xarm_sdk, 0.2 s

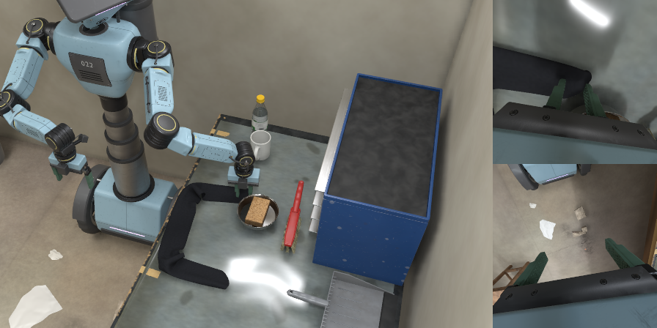R 447 82 168, 0 0 -100, 0 100 0, 110. L 213 614 17, 2 1 -100, -17 98 0, 35. Camera 1439 1000 1569, -65 -20 -73, -30 96 0
right.set_servo_cartesian([447.5, 82.1, 167.9, -180.0, 0.0, -180.0])
right.set_gripper_position(850)
left.set_servo_cartesian([212.6, 613.7, 17.0, 179.8, 1.0, -170.1])
left.set_gripper_position(272)

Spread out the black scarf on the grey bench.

right.set_servo_cartesian([447.5, 82.2, 167.9, -180.0, 0.0, -180.0])
left.set_servo_cartesian([214.0, 609.2, 14.9, 179.7, 1.0, -170.1])
left.set_gripper_position(195)
